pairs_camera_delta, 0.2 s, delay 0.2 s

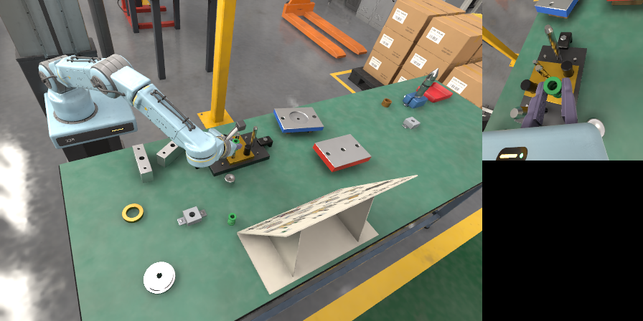R -12 -51 928, 51 -10 86, 74 56 -37, 23. Camera 765, 13 -66 -74

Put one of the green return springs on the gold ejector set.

position x=-2 y=+4 z=+4 rotation rx=+0.1 ry=-0.1 rz=+0.2 grip=-10
